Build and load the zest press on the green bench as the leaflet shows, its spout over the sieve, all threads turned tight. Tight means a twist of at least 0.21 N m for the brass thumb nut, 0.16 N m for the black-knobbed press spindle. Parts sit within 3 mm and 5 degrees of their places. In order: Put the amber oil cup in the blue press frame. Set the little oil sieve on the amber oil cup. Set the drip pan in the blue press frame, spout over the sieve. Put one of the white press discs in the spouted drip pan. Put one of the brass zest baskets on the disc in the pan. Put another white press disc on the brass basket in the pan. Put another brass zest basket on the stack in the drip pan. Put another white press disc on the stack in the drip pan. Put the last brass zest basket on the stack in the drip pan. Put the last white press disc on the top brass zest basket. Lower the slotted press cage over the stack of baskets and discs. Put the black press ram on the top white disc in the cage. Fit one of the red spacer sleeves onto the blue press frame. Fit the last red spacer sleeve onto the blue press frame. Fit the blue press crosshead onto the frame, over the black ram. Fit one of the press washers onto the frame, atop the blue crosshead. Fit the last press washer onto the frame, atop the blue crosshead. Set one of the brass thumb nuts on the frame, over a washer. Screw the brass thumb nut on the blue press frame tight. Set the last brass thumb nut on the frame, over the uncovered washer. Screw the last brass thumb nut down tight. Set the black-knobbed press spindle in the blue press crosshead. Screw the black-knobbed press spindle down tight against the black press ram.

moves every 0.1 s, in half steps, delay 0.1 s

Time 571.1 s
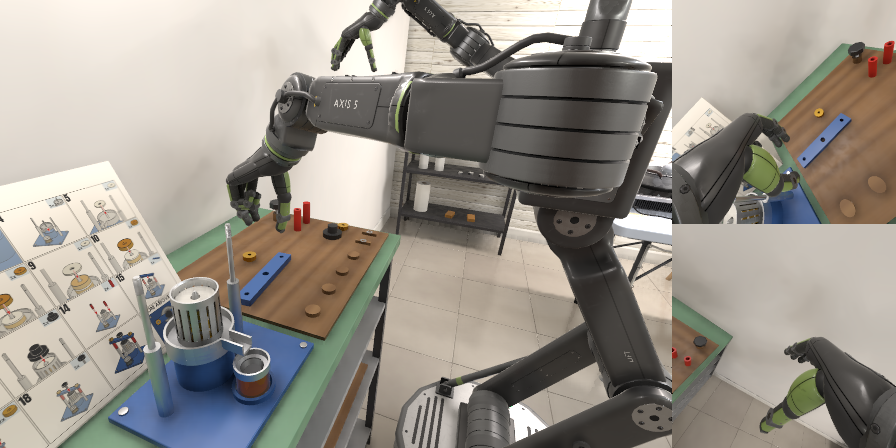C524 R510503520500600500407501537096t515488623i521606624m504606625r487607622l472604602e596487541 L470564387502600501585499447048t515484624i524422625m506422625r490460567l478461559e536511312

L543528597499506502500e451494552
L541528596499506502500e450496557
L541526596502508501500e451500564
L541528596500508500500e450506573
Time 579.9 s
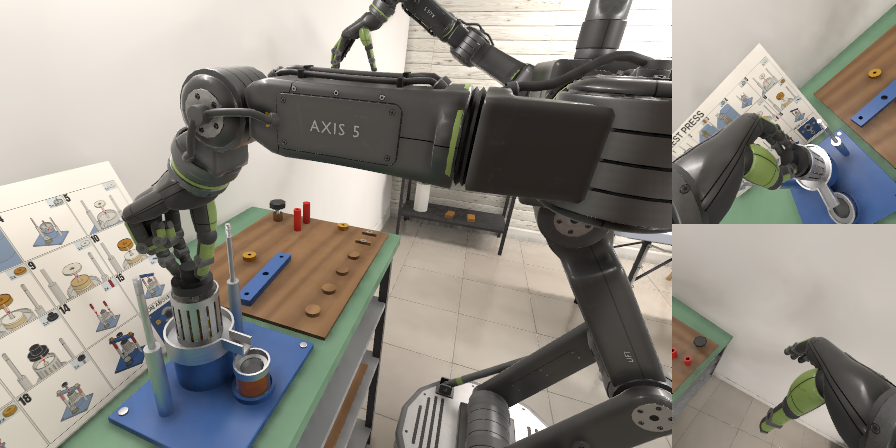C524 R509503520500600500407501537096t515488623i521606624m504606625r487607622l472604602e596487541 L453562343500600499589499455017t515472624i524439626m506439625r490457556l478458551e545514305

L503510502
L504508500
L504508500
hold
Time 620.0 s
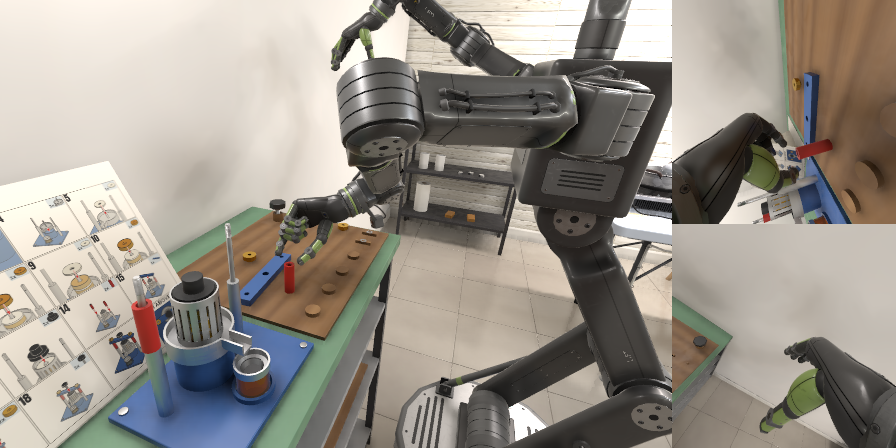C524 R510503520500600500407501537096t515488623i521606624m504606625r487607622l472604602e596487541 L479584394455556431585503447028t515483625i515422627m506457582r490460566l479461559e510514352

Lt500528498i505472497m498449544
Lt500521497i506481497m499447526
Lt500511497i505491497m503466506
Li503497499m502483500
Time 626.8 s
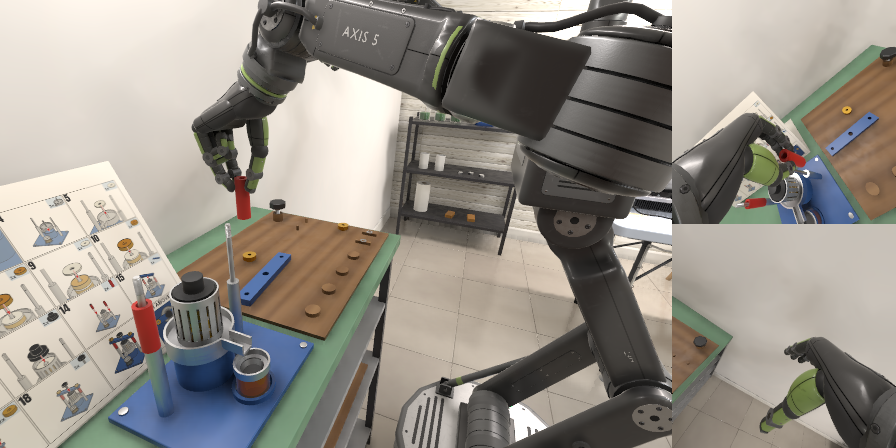C524 R510503520500600500407501537096t515488623i521606624m504606625r487607622l472604602e596487541 L464539366500600501591500458010t515468624i524442626m505442625r490457556l478458551e543508307

L486468469497490501500
L493496484
L499506495
hold
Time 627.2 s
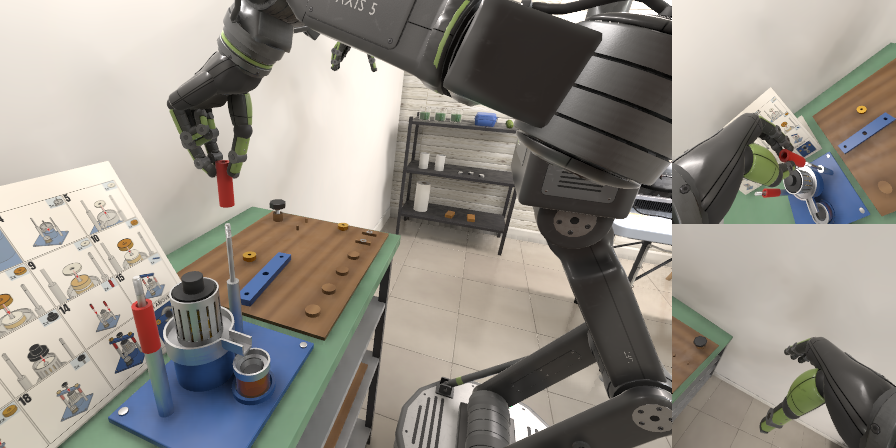C524 R510503520500600500407501537096t515488623i521606624m504606625r487607622l472604602e596487541 L461534360500600500593500463010t515468624i524442626m505442625r490457556l478458551e542507307

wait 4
L503496502
hold
hold
L502508501502498501500
L501518503
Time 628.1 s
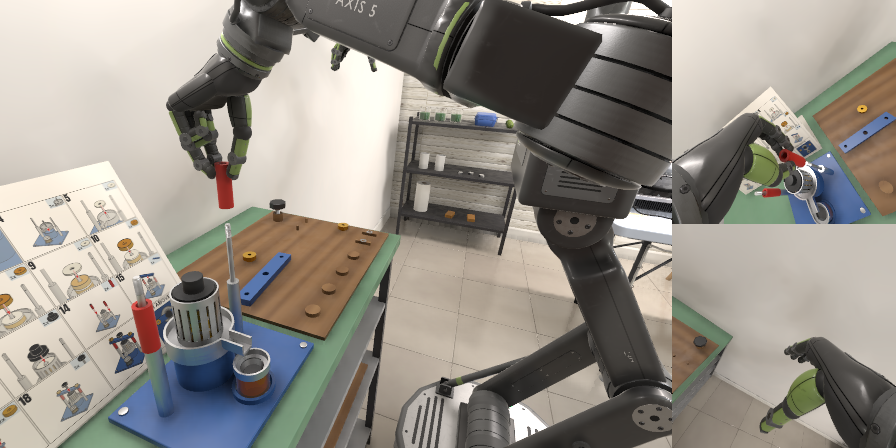C524 R510503520500600500407501537096t515488623i521606624m504606625r487607622l472604602e596487541 L461535360500600500593500464010t515468624i524442626m505442625r490457556l478458551e542508307

L502524501503500499500
L502522501
L502516501
L503510502
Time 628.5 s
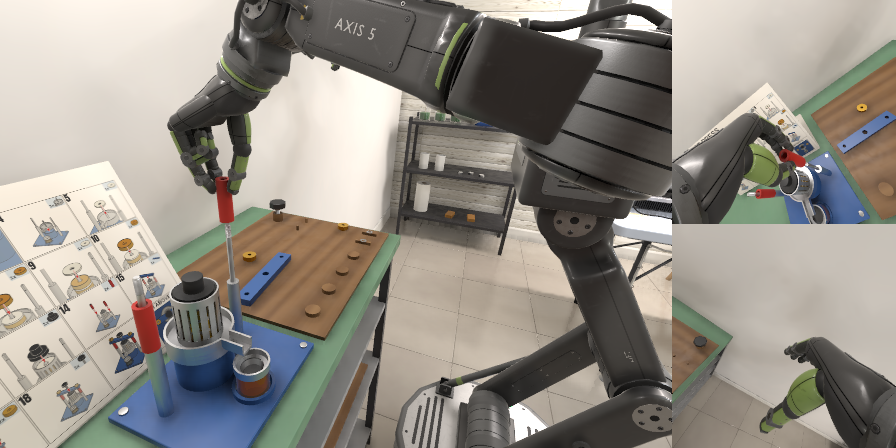C524 R510503520500600500407501537096t515488623i521606624m504606625r487607622l472604602e596487541 L461540360500600501593500464010t515468624i524442626m505442625r490457556l478458551e543509307

L503508502
L503506502t501485496i498509497m501505498
L502502501
hold
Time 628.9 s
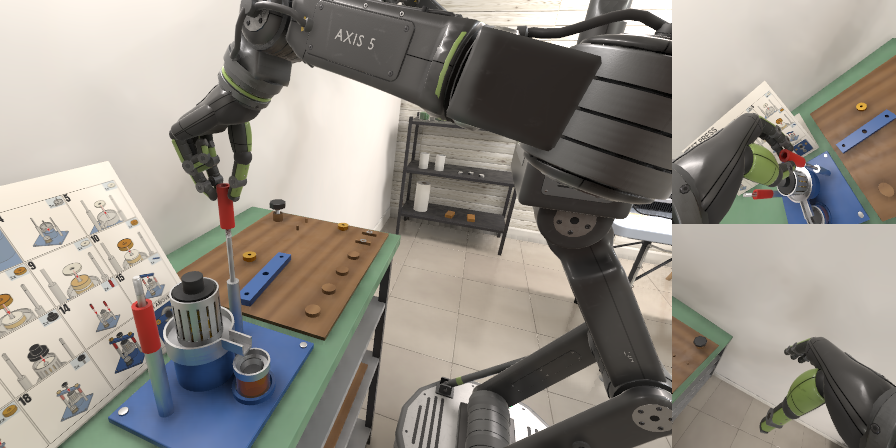C524 R510503520500600500407501537096t515488623i521606624m504606625r487607622l472604602e596487541 L461542360500600501593500464011t514467625i523442626m506441625r490457556l478458551e543509306

hold
hold
L503520502
L504544500
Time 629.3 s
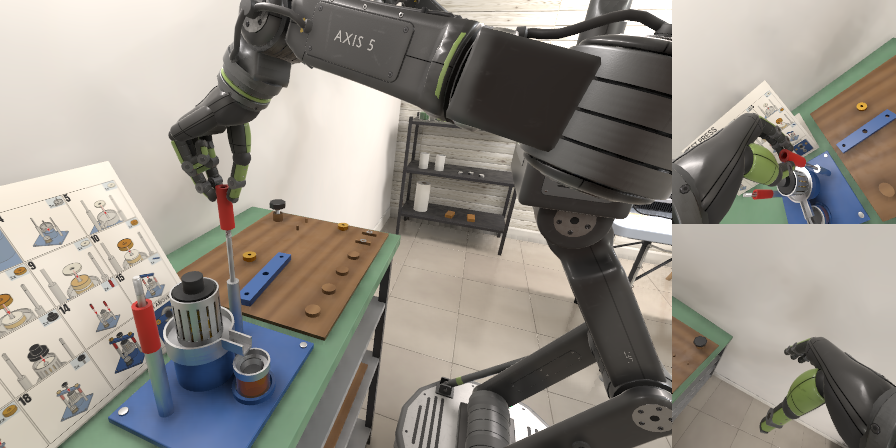C524 R510503520500600500407500537096t515488623i521606624m504606625r487607622l472604602e596487541 L461544360500600501593500464011t514467625i523442626m507441625r490457556l478458551e543510306

L503560499
L502564501e503504499
L503562502t503485495m499507497
L503554502
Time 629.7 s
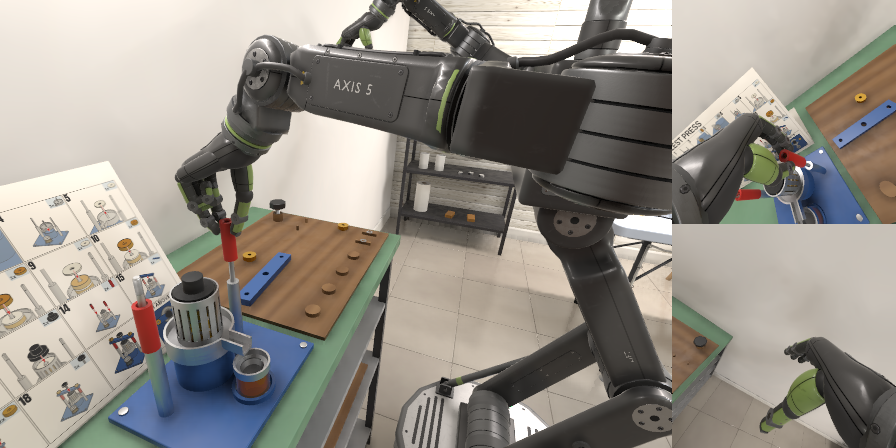C524 R510503520500600500407500537096t515488623i521606624m504606625r487607622l472604602e596487541 L461556360501600501593500463011t514468625i523442626m507441625r490457556l478458551e544511305

L503544499
L503526499
hold
L503500502
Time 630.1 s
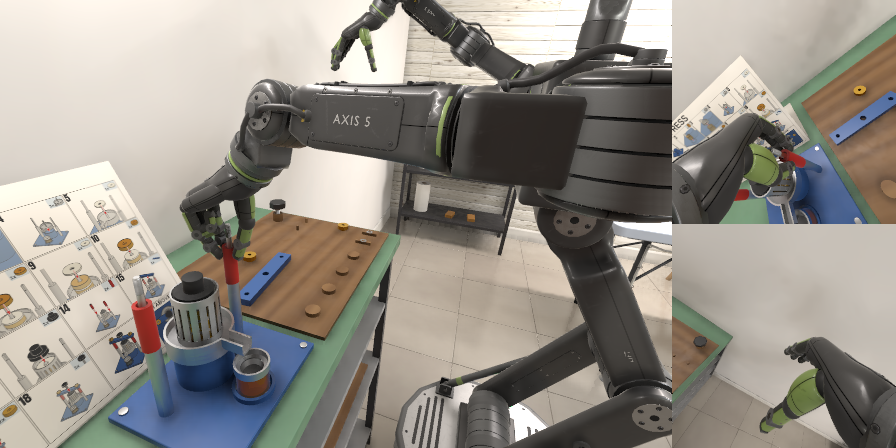C524 R510503520500600500407501537096t515488623i521606624m504606625r487607622l472604602e596487541 L461565360500600502593500463011t514468624i523442626m506442625r490457556l478458551e545513305

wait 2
Lt502492498i499505499m500503499
Lt500501500i500501500m500501500
Lt500502500i500498500m500498500
Lt500504500i500496500m500496500
Lt500508500i500488500m500489500r500501502l500501501
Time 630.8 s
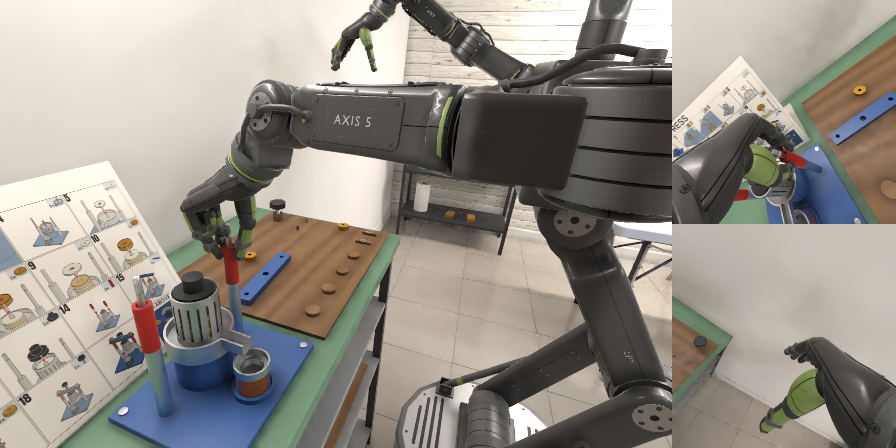C524 R510503520500600500407501537096t515488623i521606624m504606625r487607622l472604602e596487541 L461565360500600502593500464014t514470625i524441626m506441625r490457556l478458551e545513305

Lt501508500i500489499m500489500r501503503l501503503
Lt501504500i500493499m500493500r500502506l500501504
Lt501500500i500499500m500498500r500501504l500501503
Ll501501506
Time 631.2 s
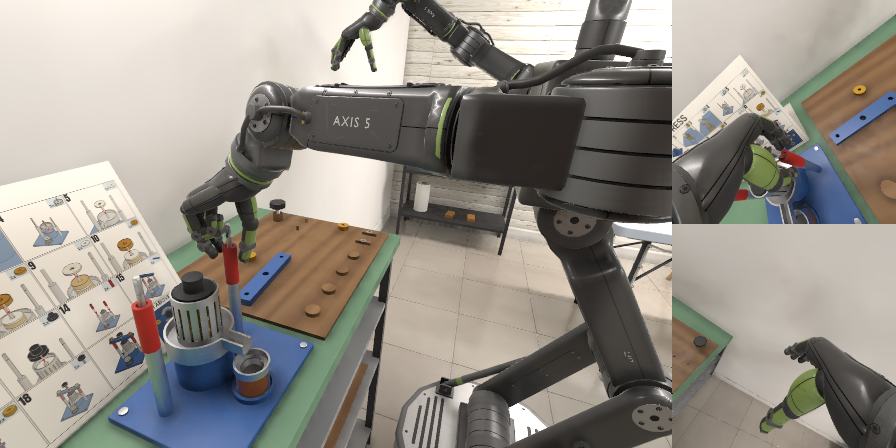C524 R510503520500600500407501537096t515488623i521606624m504606625r487607622l472604602e596487541 L461565360500600501593500464032t515477625i523430625m506430625r490460560l478460554e545513305

Lr500500502
Lr500500502
Lr500500502
Lr500500502
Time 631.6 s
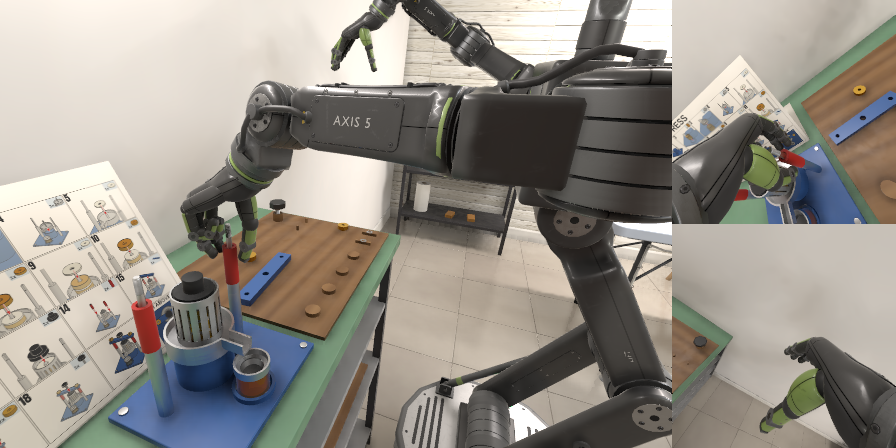C524 R510503520500600500407500537096t515488623i521606624m504606625r487607622l472604602e596487541 L461565360500600502593500464031t515476625i523431626m506430625r490460563l479461559e545513305

Lr500500502
Lr500500502
L502486501t500511500i500489500m501489500
L503464502t500512500i500488500
L504460521
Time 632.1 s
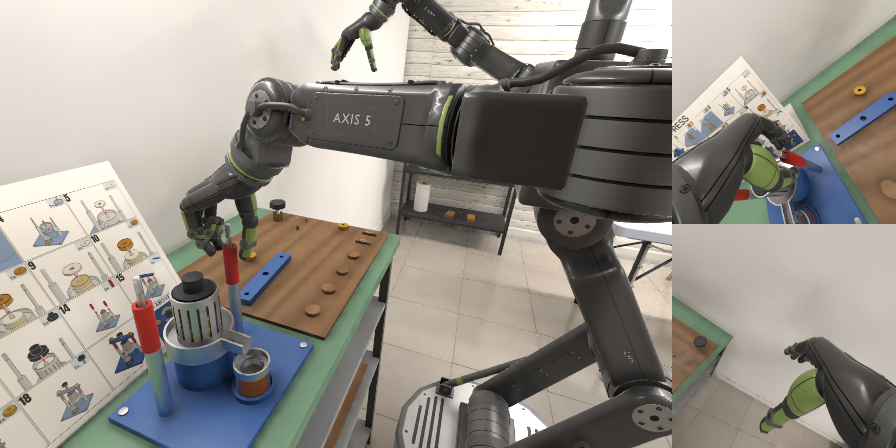C524 R509503520500600500407501537096t515488623i521606624m504606625r487607622l472604602e596487541 L461562360500600502593500464047t515484625i524422626m506422625r490460566l479461559e545513305

L506476552500498500500m500497500
L508502577497496501500
L507528586497494501500
L509544587e453486540
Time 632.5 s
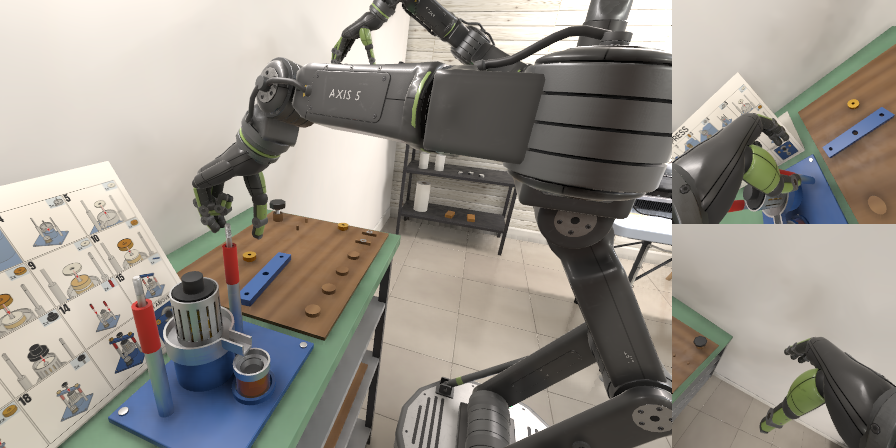C524 R510503520500600500407500537096t515488623i521606624m504606625r487607622l472604602e596487541 L461561372500600501594500466054t515488625i524419626m507419625r490460566l479461559e540511308

L510548585500496500500e453484544
L508548584
L511550581499496502500
L509556571
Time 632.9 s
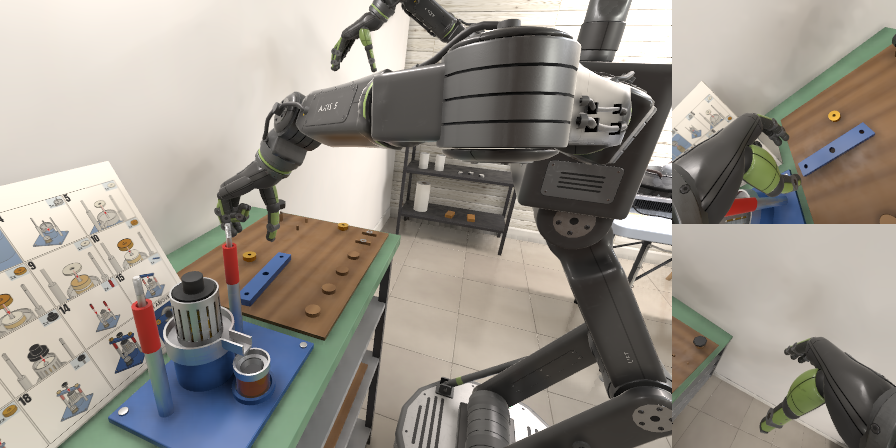C524 R510503520500600500407501537096t515488623i521606624m504606625r487607622l472604602e596487541 L463572390500600500595500468054t515488625i524419626m507419625r490460566l479461559e530508318

L508564558500496500500
L505566542
L504564525
L505556512
